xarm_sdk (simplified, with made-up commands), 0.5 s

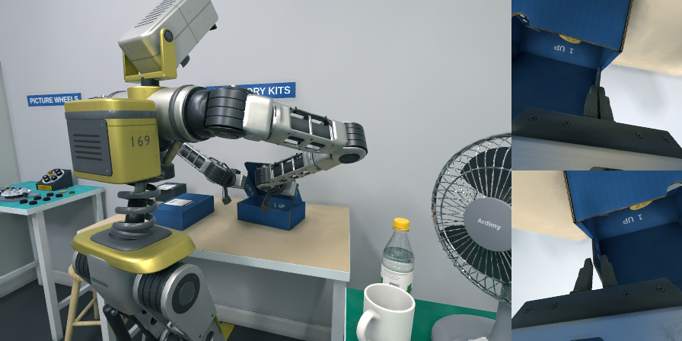R 503 -174 133, 89 -6 -45, 7 100 1, 16. L 510 35 133, 90 -2 -44, 1 100 -1, 1. Base. Camera -439 -567 415, 85 49 -19, 50 -87 -1
right.set_servo_cartesian([502.8, -174.2, 133.1, 179.3, 63.6, 175.3])
right.set_gripper_position(120)
left.set_servo_cartesian([510.0, 35.3, 133.3, -178.6, 64.0, -179.6])
left.set_gripper_position(11)
base.move(0.0, 0.0, 0.0)

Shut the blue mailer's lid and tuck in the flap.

right.set_servo_cartesian([501.8, -176.7, 102.8, 180.2, 76.6, 179.0])
left.set_servo_cartesian([503.1, 37.5, 120.3, -179.8, 70.2, -183.0])
left.set_gripper_position(3)
base.move(0.1, 0.0, 0.0)
